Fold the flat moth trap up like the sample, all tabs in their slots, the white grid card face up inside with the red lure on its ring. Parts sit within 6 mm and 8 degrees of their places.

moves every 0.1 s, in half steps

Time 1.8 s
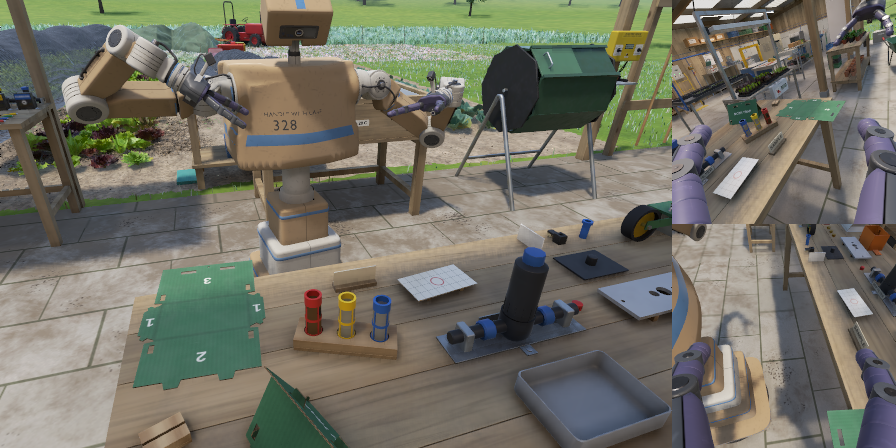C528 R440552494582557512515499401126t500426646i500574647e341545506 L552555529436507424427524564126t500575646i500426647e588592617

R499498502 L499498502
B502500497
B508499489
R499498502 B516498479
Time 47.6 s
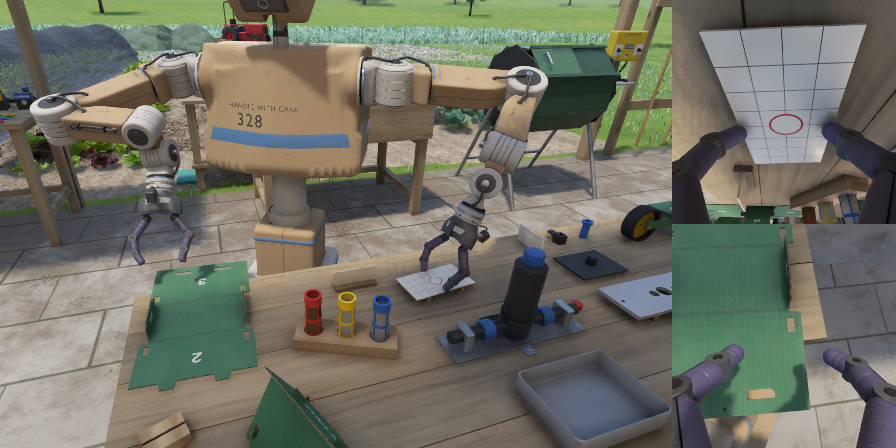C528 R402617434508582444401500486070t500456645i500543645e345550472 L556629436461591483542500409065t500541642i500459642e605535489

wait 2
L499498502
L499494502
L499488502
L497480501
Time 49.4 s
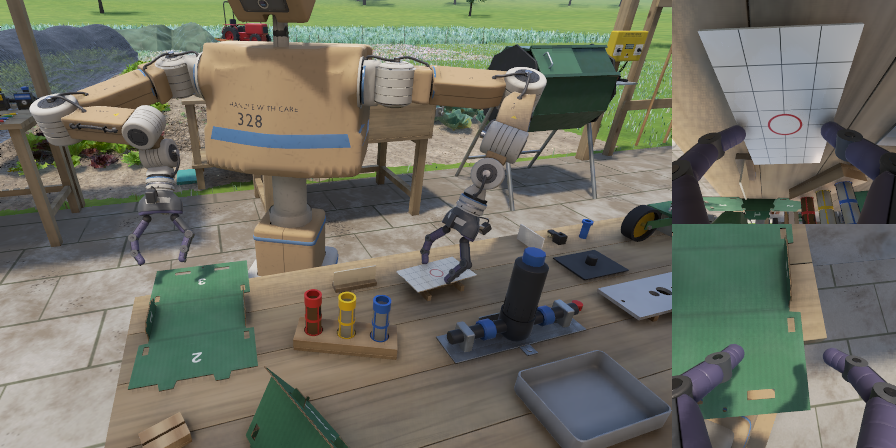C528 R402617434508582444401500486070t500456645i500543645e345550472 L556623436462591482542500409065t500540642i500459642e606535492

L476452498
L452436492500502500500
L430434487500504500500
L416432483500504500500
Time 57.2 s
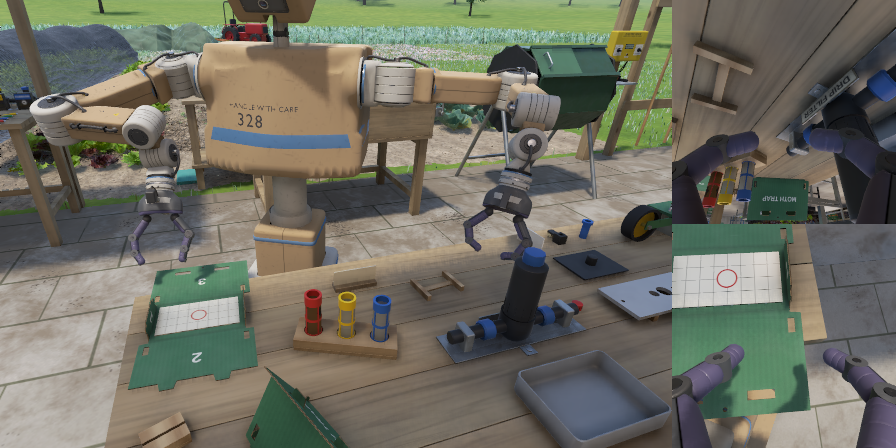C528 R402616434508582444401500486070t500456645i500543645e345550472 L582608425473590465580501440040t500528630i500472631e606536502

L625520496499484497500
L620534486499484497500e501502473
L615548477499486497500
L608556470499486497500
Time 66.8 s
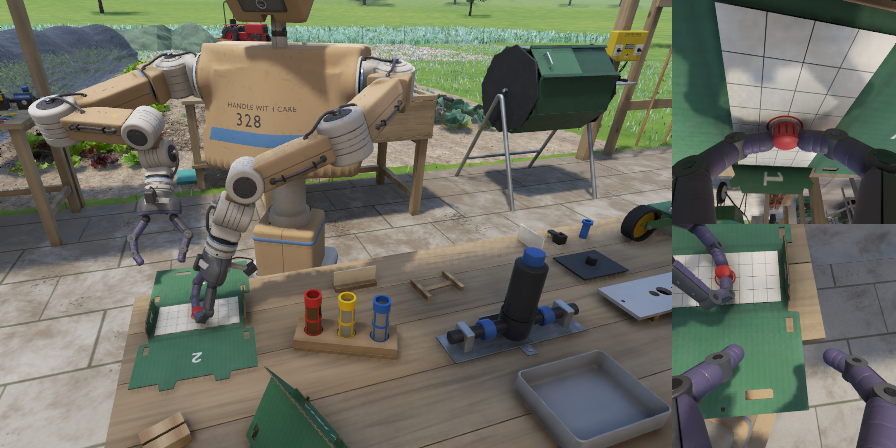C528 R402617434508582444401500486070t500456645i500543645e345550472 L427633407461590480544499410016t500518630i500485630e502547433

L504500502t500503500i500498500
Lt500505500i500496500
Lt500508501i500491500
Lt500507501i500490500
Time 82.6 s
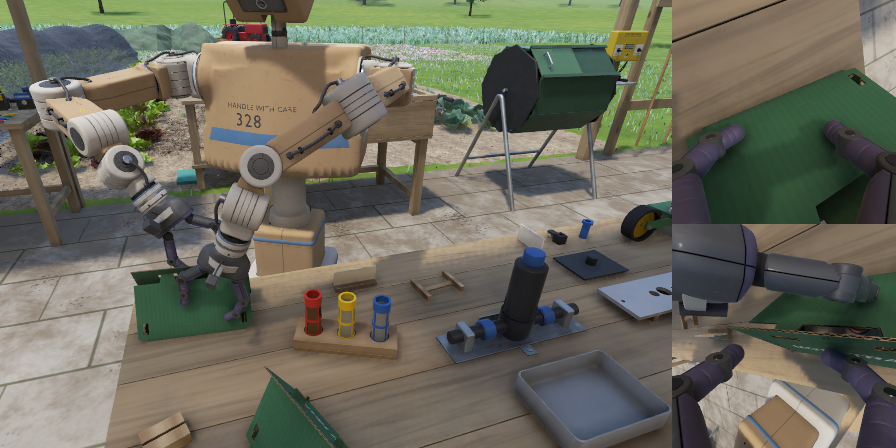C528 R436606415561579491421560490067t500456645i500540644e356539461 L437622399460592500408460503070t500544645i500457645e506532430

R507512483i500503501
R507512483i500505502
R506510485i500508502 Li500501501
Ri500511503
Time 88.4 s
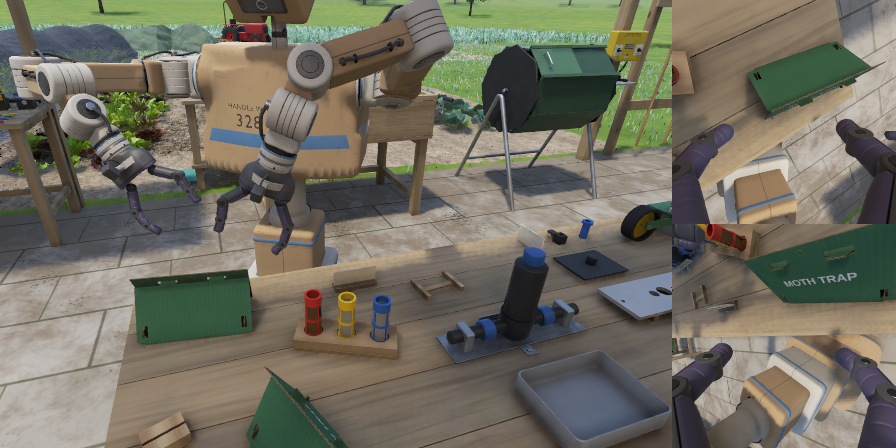C528 R416587430561579491421560490092t500446646i500554647e337528478 L459586405463593501407463507092t500555646i500446647e532503432

hold
hold
hold
hold
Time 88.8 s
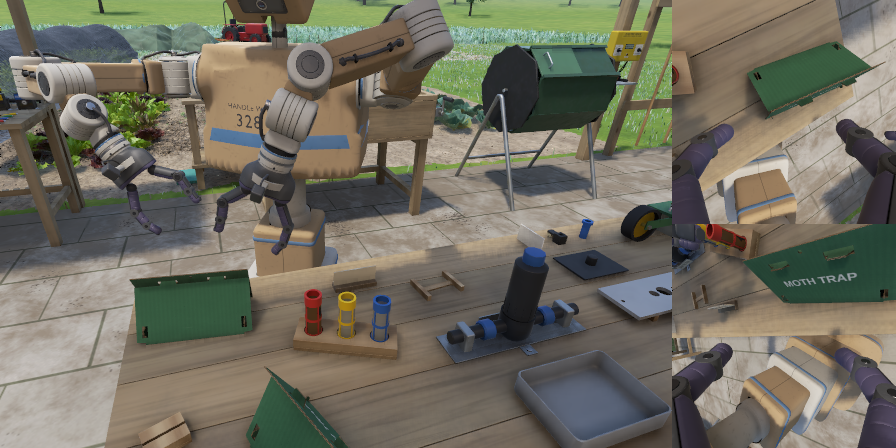C528 R416587430561579491421560490092t500446646i500554647e337528478 L459586405463593501407463507092t500555646i500446647e532503432

hold
hold
hold
hold
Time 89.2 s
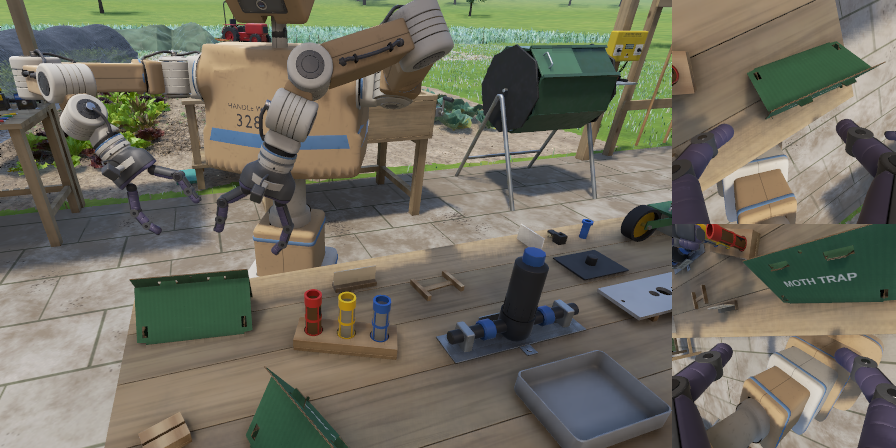C528 R416587430561579491421560490092t500446646i500554647e337528478 L459586405463593501407463507092t500555646i500446647e532503432

done
